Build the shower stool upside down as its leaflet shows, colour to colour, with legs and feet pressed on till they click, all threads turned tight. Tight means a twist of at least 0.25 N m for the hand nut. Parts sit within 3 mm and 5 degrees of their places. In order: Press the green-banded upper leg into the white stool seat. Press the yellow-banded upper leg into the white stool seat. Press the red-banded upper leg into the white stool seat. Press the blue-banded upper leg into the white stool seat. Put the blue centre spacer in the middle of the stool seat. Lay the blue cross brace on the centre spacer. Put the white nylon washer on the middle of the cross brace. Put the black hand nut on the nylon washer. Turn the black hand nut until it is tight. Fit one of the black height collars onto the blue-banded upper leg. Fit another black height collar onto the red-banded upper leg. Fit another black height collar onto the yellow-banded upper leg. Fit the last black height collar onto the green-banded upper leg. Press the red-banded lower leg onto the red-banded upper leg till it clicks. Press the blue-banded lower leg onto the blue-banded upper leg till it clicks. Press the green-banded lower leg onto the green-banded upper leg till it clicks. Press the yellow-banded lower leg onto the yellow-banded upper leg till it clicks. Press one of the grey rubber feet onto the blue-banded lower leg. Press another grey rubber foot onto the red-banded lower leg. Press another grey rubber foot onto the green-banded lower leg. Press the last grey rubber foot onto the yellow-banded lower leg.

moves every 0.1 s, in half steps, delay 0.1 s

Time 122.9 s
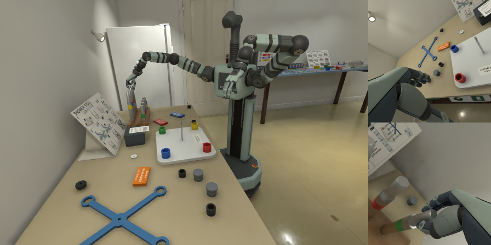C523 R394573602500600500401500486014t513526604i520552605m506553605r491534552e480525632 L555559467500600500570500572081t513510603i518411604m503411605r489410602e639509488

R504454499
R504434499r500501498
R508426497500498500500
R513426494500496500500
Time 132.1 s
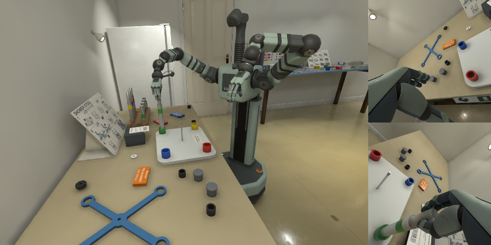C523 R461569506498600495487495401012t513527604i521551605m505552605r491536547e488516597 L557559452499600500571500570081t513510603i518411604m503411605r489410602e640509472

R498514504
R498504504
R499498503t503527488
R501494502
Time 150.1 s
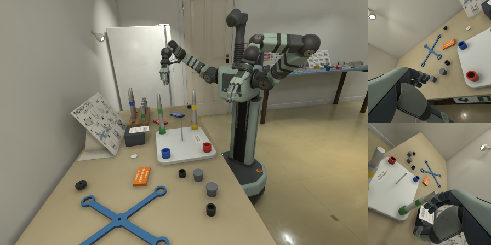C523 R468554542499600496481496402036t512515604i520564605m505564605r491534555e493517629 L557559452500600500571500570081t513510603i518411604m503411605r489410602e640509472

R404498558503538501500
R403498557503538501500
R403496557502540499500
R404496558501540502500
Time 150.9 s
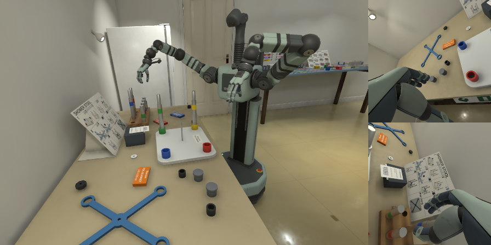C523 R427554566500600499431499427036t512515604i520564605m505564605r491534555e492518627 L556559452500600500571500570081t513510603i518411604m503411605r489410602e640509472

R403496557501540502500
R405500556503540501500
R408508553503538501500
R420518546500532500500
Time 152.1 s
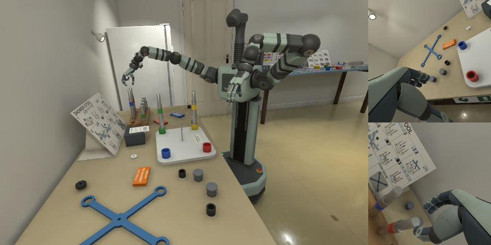C523 R397561583500600500408500461036t512515604i520564605m505564605r491534555e484522605 L556559452500600500571500570081t513510603i518411604m503411605r489410602e640509472

R506498501
R508498502
hold
hold
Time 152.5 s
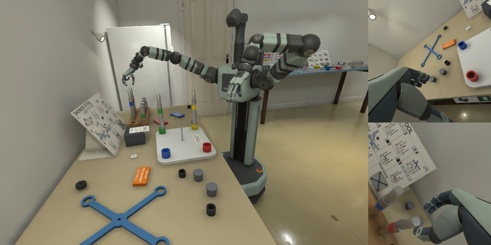C523 R397561583500600500408500461036t512515604i520564605m505564605r491534555e484522606 L556559452500600500571500570081t513510603i518411604m503411605r489410602e640509472

hold
R503514501
R501532502
R501542504
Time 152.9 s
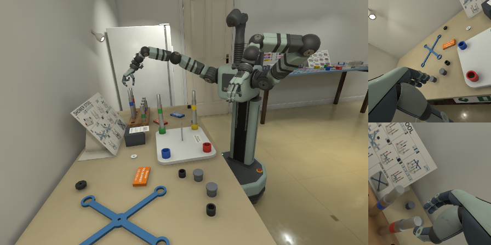C523 R397563583500600500408500461036t512515604i520564605m505564605r491534555e484522607 L557559452500600500571500570081t513510603i518411604m503411605r489410602e640509472

R502544503
R503540501
R504530499t500501500i500498500m500499500
R504516499t500505500i500495500m500495500
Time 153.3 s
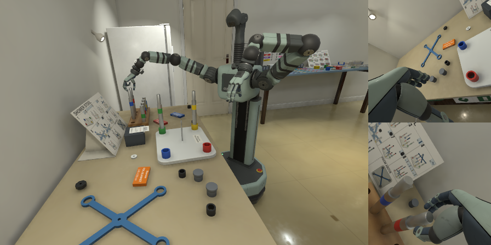C523 R397572583500600500408500461036t512515604i520564605m505564605r491534555e484526613 L556559452500600500571500570081t513510603i518411604m503411605r489410602e640509472

Rt500508500i500492500m500492500
Rt500511500i500490500m500490500
Rt500510500i500492500m500489500
Rt500503500m500495500
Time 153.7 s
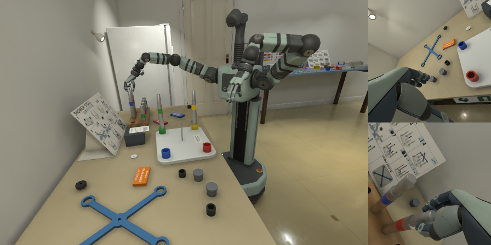C523 R397573583500600500408500461018t512524604i520554605m505555605r491534555e483526614 L556559452500600500571500570081t513510603i518411604m503411605r489410602e640509472

Rt500499500i500499500m500500499
Rt501506498i500497499m500498498
Rt501513496i499495498m500496498r500500498
Rt502516495i499493498m500494498
R503496501t501514496r500500498
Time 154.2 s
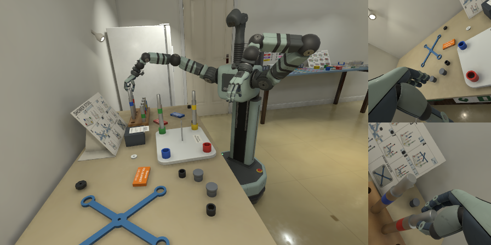C523 R397573583500600500408500461015t513526604i520552605m505553605r491534554e483526614 L556559452500600500571500570081t513510603i518411604m503411605r489410602e640509472

R503488501t501514496i499492498m499492498r500500498
R503476501m499492497r500500498
R503454501r500500498
R504436499m500493497r500500498
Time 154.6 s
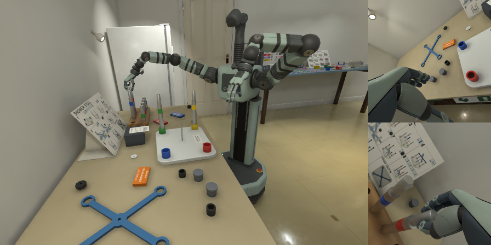C523 R397571584501600500408500461014t513526604i520551605m505553605r491534552e484526613 L556559452500600500571500570081t513510603i518411604m503411605r489410602e640509472

R507424496
R510422493501498502500r500501498
R520410487501492502500
R530398480500488500500
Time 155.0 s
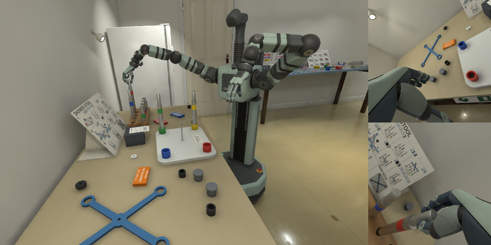C523 R398555583500600500408500460014t513526604i520551605m505552605r491534549e485521604 L556559452500600500571500570081t513510603i518411604m503411605r489410602e640509472

R536388474500486500500r500501498
R537386473500486500500
R540390474500486500500
R542394472500484500500
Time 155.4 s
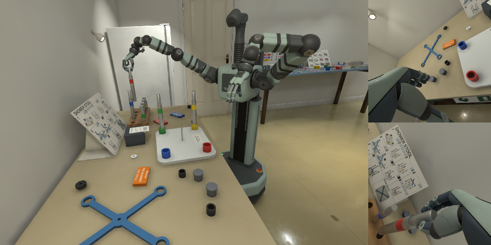C523 R404532578499600500413500451014t513526604i520551605m505552605r491536547e489516594 L557559452500600500571500570081t513510603i518411604m503411605r489410602e640509472

R556408465499478498500e521472498
R570424454499470498500
R582452443499466498500
R591480435500462500500
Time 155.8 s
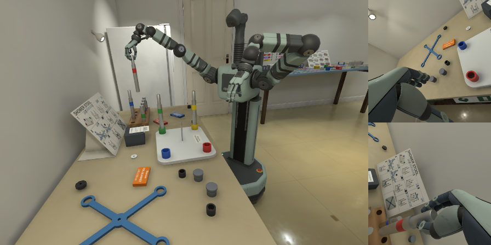C523 R416515569500600500423500437014t513526604i520551605m505552605r491536547e493510593 L556559452500600500571500570081t513510603i518411604m503411605r489410602e640509472

R596502432500460500500
R597508433500460500500
R597512436500460500500e534472537
R596512434499458498500
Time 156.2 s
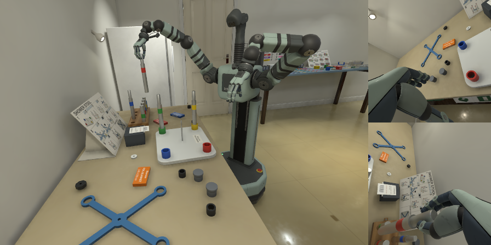C523 R435515555500600500444500417014t513526604i520551605m505552605r491536547e506497599 L557559452500600500571500570081t513510603i518411604m503411605r489410602e640509472

R592512432499460498500
R594512431499460498500
R596512432499460498500
R594512436499460498500
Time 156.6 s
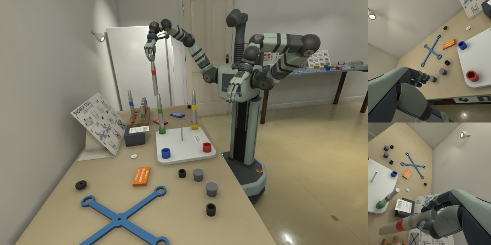C523 R455518540500600500470500405014t513526604i520551605m505552605r491536547e510494605 L557559452500600500571500570081t513510603i518411604m503411605r489410602e640509472

R593510434500460500500
R595512433500458500500
R595512433499458498500
R595512433499460498500
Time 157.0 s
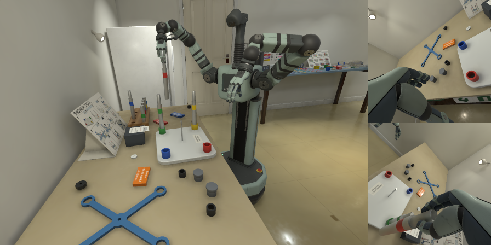C523 R474521526499600500499500400014t513526604i520551605m505552605r491536547e511494606 L557559452500600500571500570081t513510603i518411604m503411605r489410602e640509472

R595512433499460498500
R595514433499460498500
R593520434499460498500
R590530436499462498500
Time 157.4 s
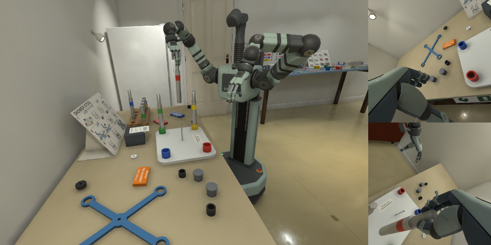C523 R493524512500600500528500404014t513526604i520551605m505552605r491536547e510494600 L557559452500600500571500570081t513510603i518411604m503411605r489410602e640509472

R583548440499464498500
R577566447499466498500e477526451
R567576456499472498500e476528456
R557580463499476498500
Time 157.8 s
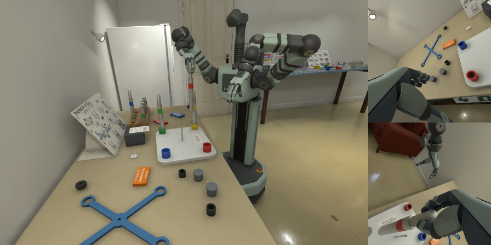C523 R510535499500600500551500414014t513526604i520551605m505552605r491536547e508497590 L557559452499600500571500570081t513510603i518411604m503411605r489410602e640509472

R545568473500480500500
R531550482500486500500
R516524492
hold
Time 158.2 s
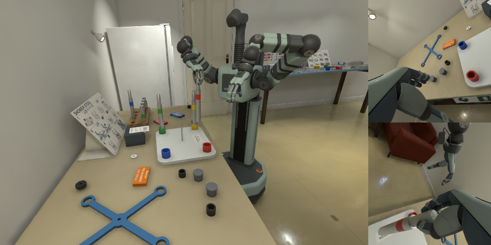C523 R518548493500600501561501421014t513526604i520551605m505552605r491536547e505501583 L557559451500600500571500570081t513510603i518411604m503411605r489410602e640509472

R501498504
hold
B501501500
B505506500
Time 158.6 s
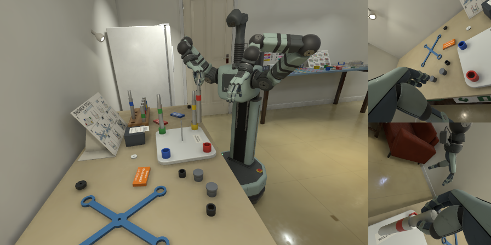C523 R518548493500600501561500421014t513526604i520551605m505552605r491536547e504502583 L557559452499600500571500570081t513510603i518411604m503411605r489410602e640509472

B513517500
B522529500
B529540500
B534546500
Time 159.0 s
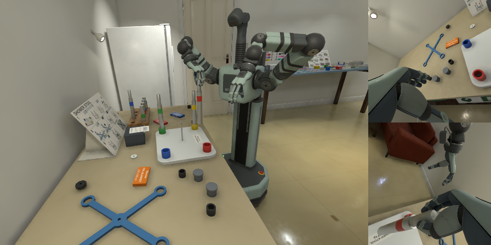C523 R519548484500600500561500421014t513526604i520551605m505552605r491536547e505502575 L557559442500600500571500570081t513510603i518411604m503411605r489410602e641509464

B537549500
B536547499
B532543499
B525534500
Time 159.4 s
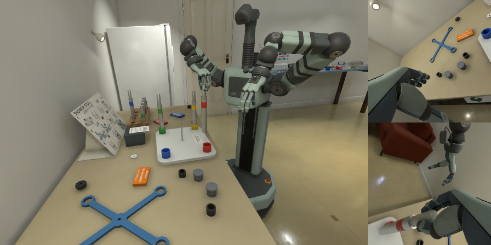C523 R523548458500600501561501421014t513526604i520551605m505552605r491536547e509502551 L561559416499600501571500570081t513510603i518411604m503411605r489410602e644509440

B517522500
B508510500
hold
hold
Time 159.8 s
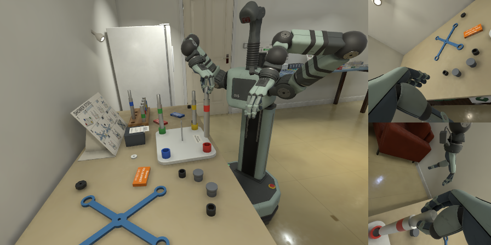C523 R524548448500600501561501421014t513526604i520551605m505552605r491536547e510502539 L563559406499600501571500570081t513510603i518411604m503411605r489410602e646509427

Ri498492497m500494498
hold
hold
hold
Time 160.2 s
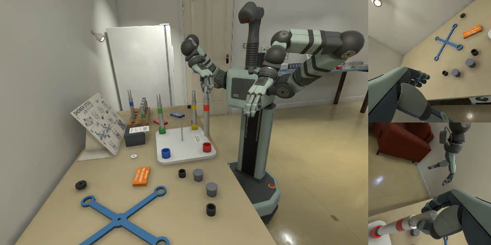C523 R524548449500600501561501421014t512526604i520551605m505553605r491536547e510502538 L562559407500600500571500570081t513510603i518411604m503411605r489410602e646509427

hold
hold
hold
hold
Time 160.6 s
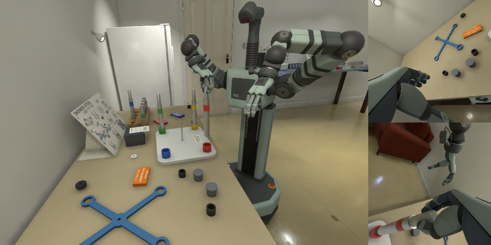C523 R524548449500600500561500421014t512526604i520551605m505553605r491536547e510502538 L562559407499600500571500570081t513510603i518411604m503411605r489410602e646509427

R504518507
R509536513
R506542513
R503536508
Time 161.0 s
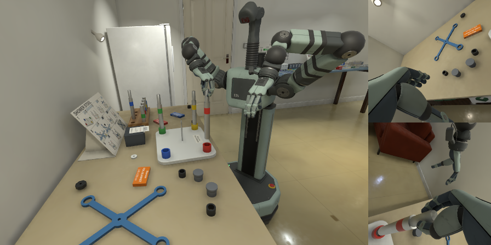C523 R525553450500600501561500421014t512526604i520551605m505553605r491536547e509503539 L562559407499600500571500570081t513510603i518411604m503411605r489410602e646509427

R499522503
R501506502
R501498502
hold
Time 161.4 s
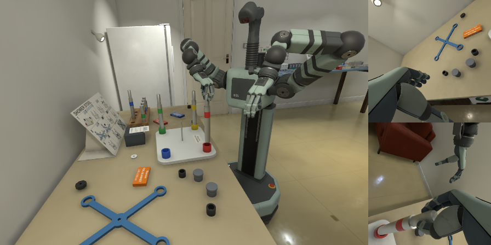C523 R525557450500600501561500421014t512526604i520551605m505553605r491536547e507504539 L562559407500600500571500570081t513510603i518411604m503411605r489410602e646509427

hold
hold
R499498503
R498498504
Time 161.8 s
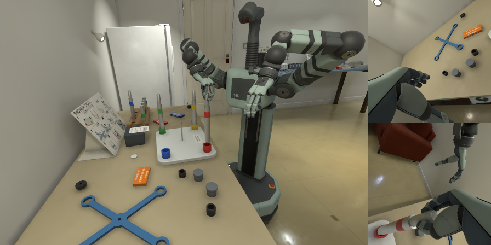C523 R525557450500600501561500421014t512526604i520551605m505553605r491536547e507504539 L562559407499600500571500570081t513510603i518411604m503411605r489410602e646509427

hold
hold
hold
R500500500
R499504498
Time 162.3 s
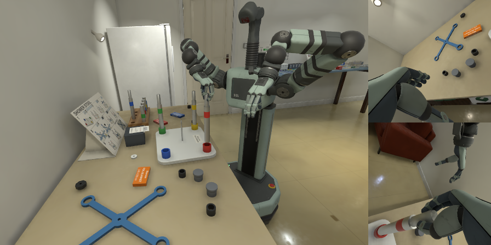C523 R525557450500600501561500421014t512526604i520551605m505553605r491536547e507504539 L562559407499600500571500570081t513510603i518411604m503411605r489410602e646509427

R499508496
R499508496
R499508498
R499508498
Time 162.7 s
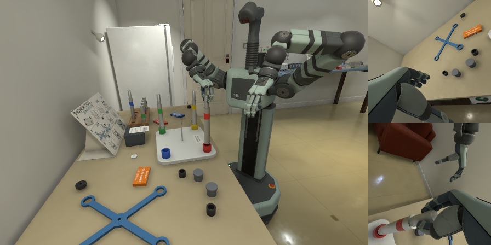C523 R524558449500600501561500421014t512526604i520551605m505553605r491536547e507504538 L562559407499600500571500570081t513510603i518411604m503411605r489410602e646509427

R500508500
R501508502
R502510503
R499510503
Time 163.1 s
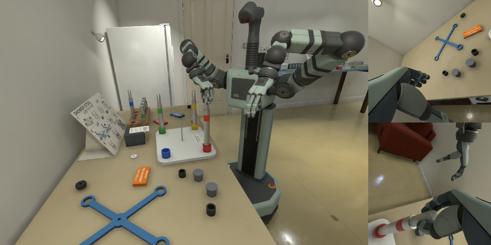C523 R524561449500600501561501421014t512526604i520551605m505553605r491536547e507505537 L562559407500600500571500570081t513510603i518411604m503411605r489410602e646509427

R499508503
hold
hold
hold
R503506505497498499500t503522492i498489496m500490496
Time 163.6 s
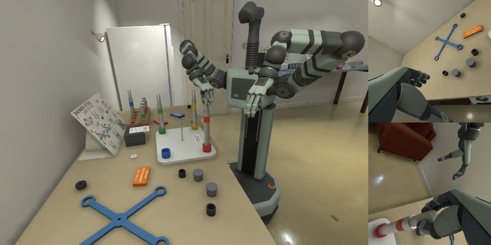C523 R524562448500600501561500421014t512526604i520551605m505553605r491536547e506506537 L562559407499600500571500570081t513510603i518411604m503411605r489410602e646509427

R503516508t504527488i498486494m499487494
R504520509496500501500t504528488i498485494m499486494
R503520508
R503520508i497485494
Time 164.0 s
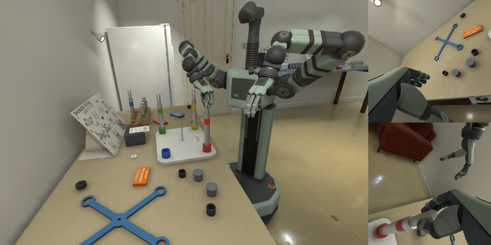C523 R525565449500600498561499421012t513527604i520551605m505552605r491536547e505507538 L562559407500600500571500570081t513510603i518411604m503411605r489410602e646509427

R503518508498500501500
R502516506
R501516504
R501518504
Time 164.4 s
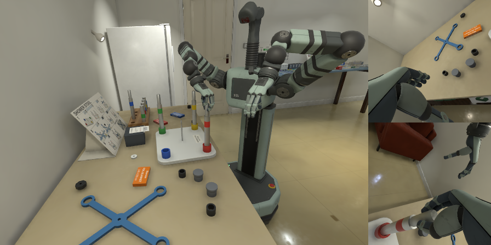C523 R525569450499600497561498421012t513526604i520551605m505552605r491536547e504508539 L562559407499600500571500570081t513510603i518411604m503411605r489410602e646509427

R501524504
hold
hold
R499512503
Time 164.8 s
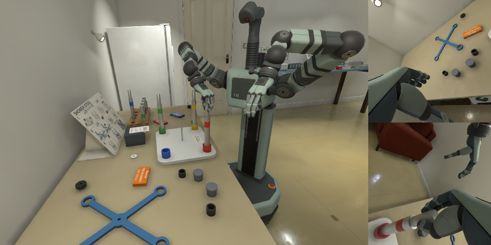C523 R525569450499600496561497421012t513527604i520550605m505552605r491536547e503508539 L563559407499600500571500570081t513510603i518411604m503411605r489410602e646509427

R499504503
R499498503
R501494504
hold
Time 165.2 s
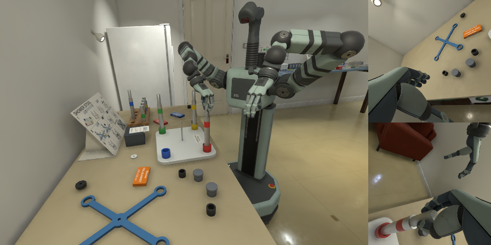C523 R525569450499600497561498421012t513527604i520551605m505552605r491536547e504508539 L562559407500600500571500570081t513510603i518411604m503411605r489410602e646509427

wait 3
Rt502521492i498489496m500489495
Rt501508498i499496499m500496499
Rt500499500i500501500m500501500
hold
hold
Rt500500499i500501500m500501500
R501498502t500498500i500503500m500503500
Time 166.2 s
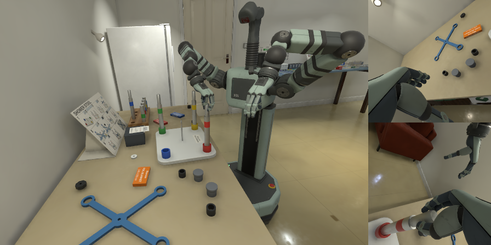C523 R525569450499600497561498421017t512524604i520553605m505555606r491536547e504507539 L562559407499600500571500570081t513510603i518411604m503411605r489410602e646509427

R501496502t500493500i500507500m500506500r500499502
R501488502t500491500i500509500m500509499r500499504
R499480503i500508500m500507499r500498505
R499466503r500499505
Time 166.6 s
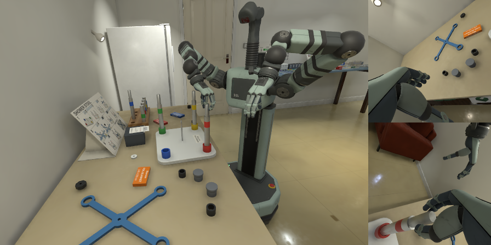C523 R525567450499600497562498421031t512517604i520560606m505562605r491535550e504507539 L562559407499600500571500570081t513510603i518411604m503411605r489410602e646509427

R499454503m500501500r500499504
R501452502r500500503
R501456502
R501462502
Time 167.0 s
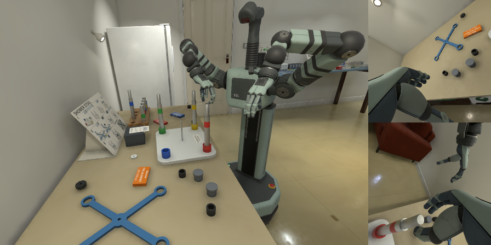C523 R525559450499600497561498421036t512515604i520563606m505564605r491534555e506504540 L562559407499600500571500570081t513510603i518411604m503411605r489410602e646509427

R501468502
R501480502
hold
hold
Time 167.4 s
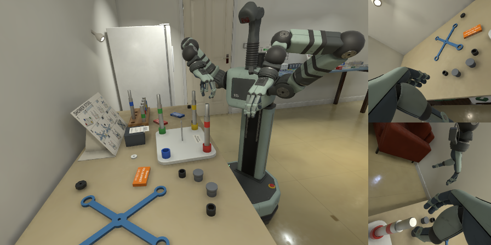C523 R525553450499600498562498421036t512515604i520564606m505564605r491534555e508503541 L562559407499600500571500570081t513510603i518411604m503411605r489410602e646509427

hold
B497496500
R501500504 B490487501
B482475502
B477468502
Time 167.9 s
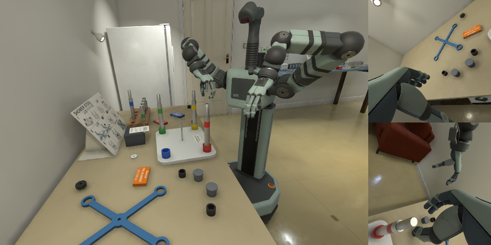C523 R525554451499600498562499421036t512515604i520564606m505564605r491534555e508503543 L562560408499600501571500570081t513510603i518411604m503411605r489410602e646509430

B479471502
B487483501
hold
hold
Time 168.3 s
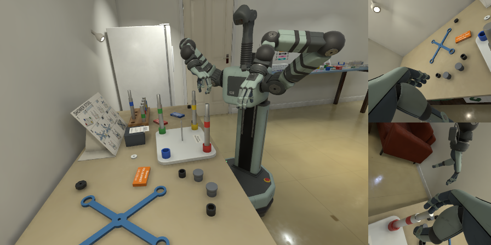C523 R523553468500600496562497422036t512515604i520564606m505564605r491534555e506503556 L560558425500600499571501571081t513510603i518411604m503411605r489410602e644509443

hold
hold
hold
hold
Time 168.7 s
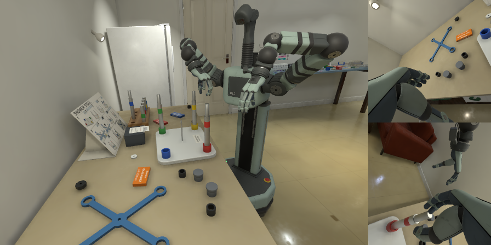C523 R523554464499600498562499422036t512515604i520564606m505564605r491534555e506503556 L561560421500600501571500571081t513510603i518411604m503411605r489410602e645509443

hold
hold
hold
hold
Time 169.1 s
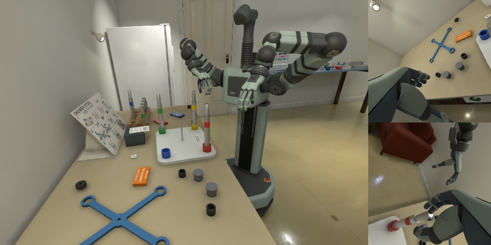C523 R523553465499600498562498422036t512515604i520564606m505564605r491534555e506503556 L561559422500600500571500571081t513510603i518411604m503411605r489410602e644509443

R481498522500508500500
R456498539500516500500
R432498557500524500500
R418498568500530500500
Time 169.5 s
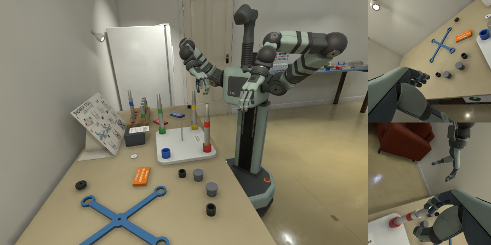C523 R519553469499600498558498418036t512515604i520564606m505564605r491534555e505502560 L561559422499600500571500571081t513510603i518411604m503411605r489410602e645509443

R414498573500532500500
R413498574500532500500
R411500573500532500500
R413498572501532502500e494514559
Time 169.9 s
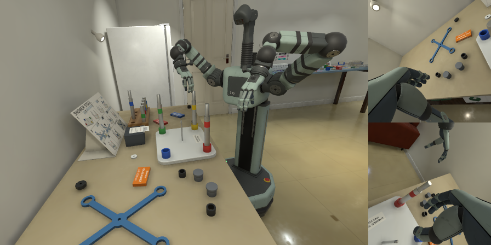C523 R502553483499600497538498408036t512515604i520564606m505564605r491534555e502503576 L561559422499600500571500571081t513510603i518411604m503411605r489410602e645509443

R413498572503532501500
R413498572503532501500
R414498573500532500500
R416498572500532500500
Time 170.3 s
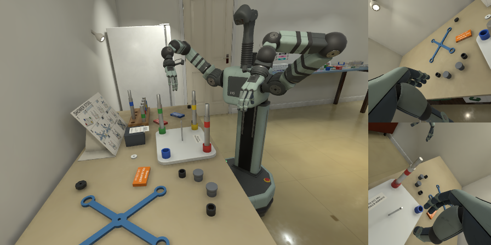C523 R483553498499600498516498401036t512515604i520564606m505564605r491534555e501506588 L561559422500600500571500571081t513510603i518411604m503411605r489410602e645509443

R413498572501532502500
R413498572503532501500
R415498571503532501500
R415498571501532502500
